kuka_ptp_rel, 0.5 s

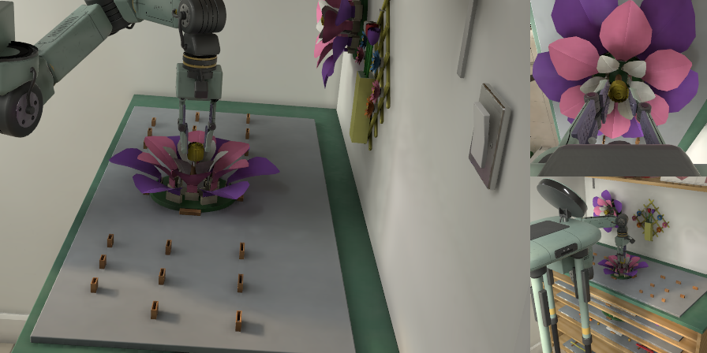R joints -68 111 68 121 -119 -96 -156, 590 5 124, 0 0 -100, 99 11 0, 31. Torso joints 574. Base. Camera 668 -1512 695, 4 92 -39, 100 -1 8

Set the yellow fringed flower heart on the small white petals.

PTP_REL {A1 0.02, A2 -0.48, A3 0.70, A4 0.63, A5 0.72, A6 0.53, A7 -0.25}
GRIP(25.3)
